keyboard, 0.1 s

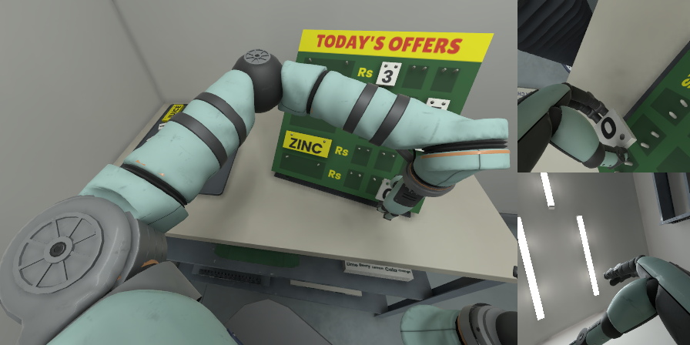R 221 166 12, -25 -89 39, 73 -44 -52, 81, tips 13 -10 103, 18 89 104, 3 90 105. L 245 387 252, 34 69 65, 38 -73 58, 43, tips 13 -11 105, 18 -66 105, 3 -67 105. Base. Head 39 42. Camera 481, -8 75 65, 99 10 0

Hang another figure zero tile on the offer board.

L> d11 f5 q1 l1 x15
